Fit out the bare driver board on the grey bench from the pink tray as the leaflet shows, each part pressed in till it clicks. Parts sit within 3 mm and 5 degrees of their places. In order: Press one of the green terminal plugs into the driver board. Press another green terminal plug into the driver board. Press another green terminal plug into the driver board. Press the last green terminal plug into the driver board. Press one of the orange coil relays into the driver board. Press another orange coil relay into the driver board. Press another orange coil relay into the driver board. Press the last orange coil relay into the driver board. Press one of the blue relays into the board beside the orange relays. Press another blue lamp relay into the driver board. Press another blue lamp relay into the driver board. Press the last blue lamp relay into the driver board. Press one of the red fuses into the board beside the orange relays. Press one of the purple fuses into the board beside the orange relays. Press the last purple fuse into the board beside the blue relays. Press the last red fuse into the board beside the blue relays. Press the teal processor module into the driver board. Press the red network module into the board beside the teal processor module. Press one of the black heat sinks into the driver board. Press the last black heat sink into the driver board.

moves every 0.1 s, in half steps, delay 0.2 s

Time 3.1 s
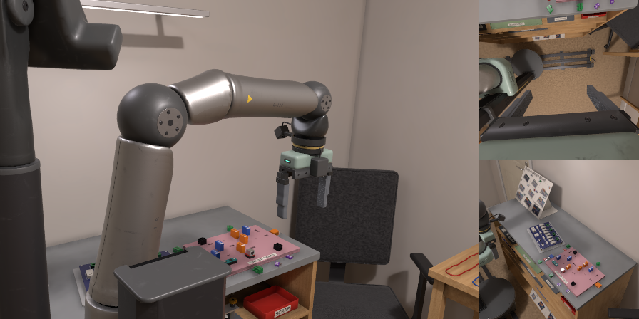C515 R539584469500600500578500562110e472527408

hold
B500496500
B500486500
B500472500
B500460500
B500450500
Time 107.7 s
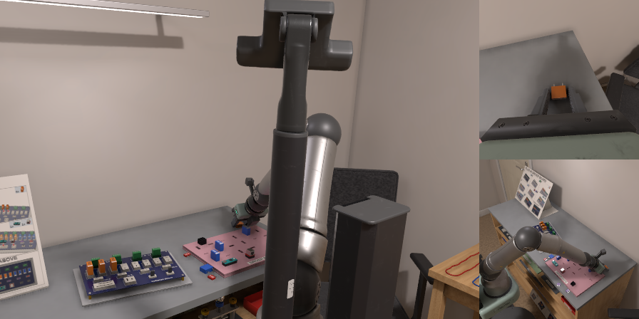C515 R508654615467571562588500547037e555551518

hold
hold
hold
R500488500
R498472499
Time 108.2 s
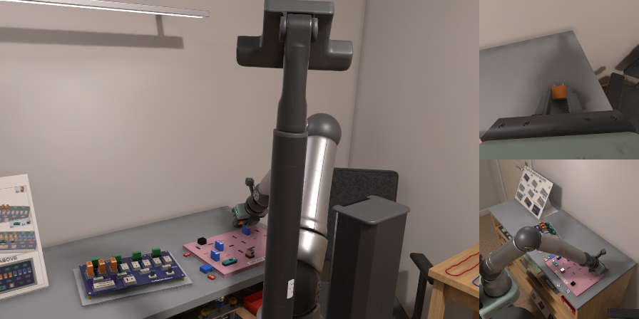C515 R508654615467571562588500547028e555551518

R496452495497502500500
R491436488494506498500
R474422468485516494500
R452416444476526489500
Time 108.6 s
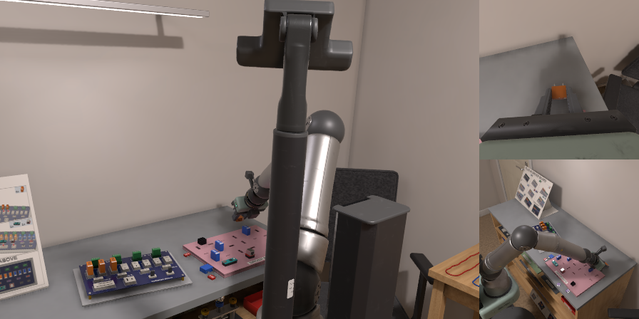C515 R508644614469572561589500545028e555546512

R436416422465538486500e401446425
R426420409457546487500
R422432404454548491500
R420446400451548495500
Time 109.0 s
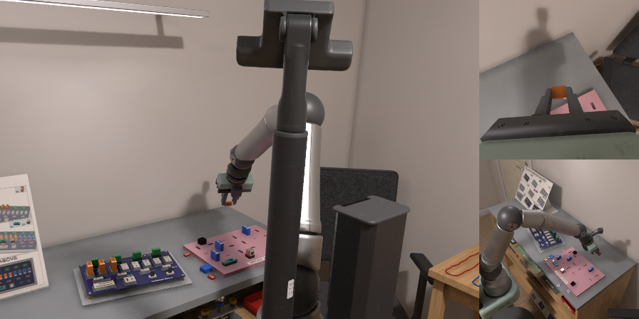C515 R494626598490588547598501520028e536535497

R420468400450548500500
R419488401450548503500
R419498401451548508500
R419502401453548512500
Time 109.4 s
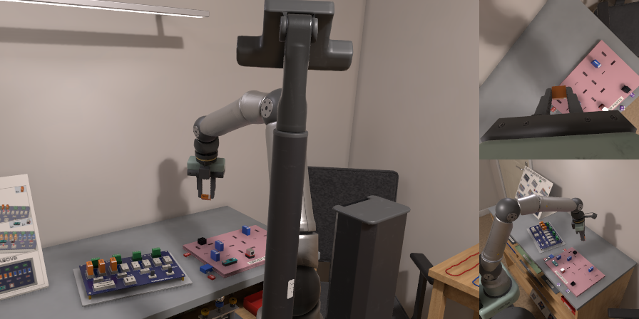C515 R477618576502599513598501482028e526536497

R419504401454548518500e492510517
R419502401456548522500
R422502401458548526500
R418506400460546530500
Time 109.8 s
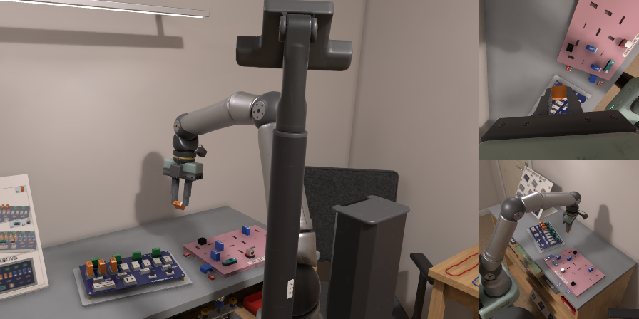C515 R459618554488597481585500448028e524537499

R419524401465546533500
R420542404468548536500
R428564413473544535500
R440580430479536532500e512510524
